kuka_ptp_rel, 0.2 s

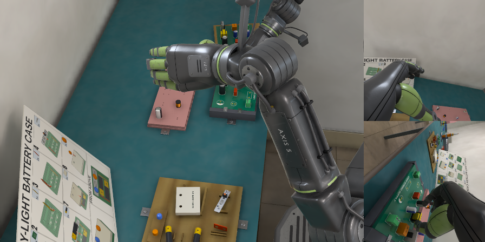R joints 83 65 -117 129 14 -20 8, 416 -144 65, 66 4 -75, 0 100 6, 20, tips 15 22 125, 15 72 125, 6 43 71, -10 41 62, -22 40 56. L joints 62 63 -10 107 90 -82 72, 467 282 463, 22 -81 -55, -96 -27 1, 96, tips 15 12 123, 21 -106 124, 4 -106 125, -13 -107 122, -28 -104 102. Torso joints 408. Base. Camera 310 992 1022, 17 -69 -71, -98 -19 -5

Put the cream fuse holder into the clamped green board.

R: PTP_REL {A1 -2.41, A2 -1.06, A3 5.11, A4 0.44, A5 -0.62, A6 -8.80, A7 5.89}
R: GRIP(19.6)
R: SET_middle({middle_x 0.0, middle_y 0.3, middle_z 1.1})
R: SET_ring({ring_x 0.0, ring_y -0.1, ring_z 1.5})
R: SET_little({little_x -0.2, little_y 0.5, little_z 1.0})
